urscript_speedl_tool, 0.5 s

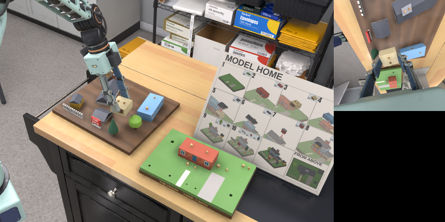R -109 747 888, 31 94 -13, 40 -1 92, 53. Base. Camera 865, 4 66 75, 100 -6 0

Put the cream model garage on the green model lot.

speedl(in_tool([-0.260, -0.035, 0.048, 0.02, 0.00, 0.09]), a=5)
rq_move(175)
set_base([0.000, 0.000, 0.000])
